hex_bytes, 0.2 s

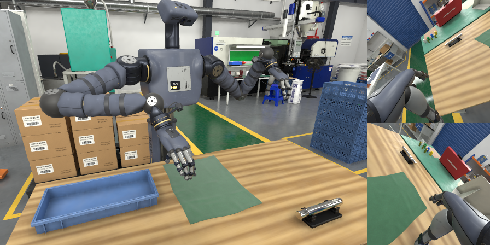R -15 356 589, 0 100 0, 71 -1 -70, 96, tips 15 -12 123, 21 106 124, 4 106 125, -13 107 122, -28 104 102. L 470 210 1041, 0 100 0, -49 0 87, 96, tips 15 12 123, 23 -106 124, 6 -106 125, -10 -41 67, -22 -39 60. Base. Camera 1310, 0 33 95, 100 0 0

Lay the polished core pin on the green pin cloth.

8008008008008008000008008008008008008008008008008008008008008008008097FA8008008008000008017DE80C80884E80D7FF827800800800800800800800800800800
